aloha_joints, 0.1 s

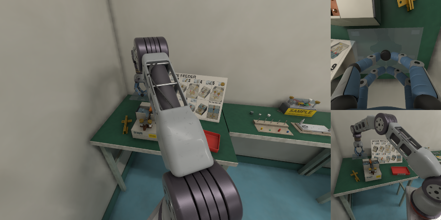R joints 32 57 53 0 71 -62, 911 -397 941, -1 0 -100, 87 50 -1, 19, tips 18 -17 147, 18 17 147, -18 8 144, -18 -8 144. Torso joints 403. Base. Head -50 37. Camera 271 123 1388, 51 -62 -60, -77 -64 0
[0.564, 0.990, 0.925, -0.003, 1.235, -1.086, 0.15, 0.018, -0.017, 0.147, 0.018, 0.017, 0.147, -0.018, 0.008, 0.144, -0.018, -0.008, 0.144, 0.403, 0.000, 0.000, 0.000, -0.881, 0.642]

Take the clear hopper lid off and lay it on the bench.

[0.564, 1.041, 0.962, -0.002, 1.138, -1.086, 0.03, 0.018, -0.012, 0.145, 0.018, 0.010, 0.145, -0.018, 0.010, 0.145, -0.018, -0.010, 0.145, 0.403, 0.000, 0.000, 0.000, -0.880, 0.642]
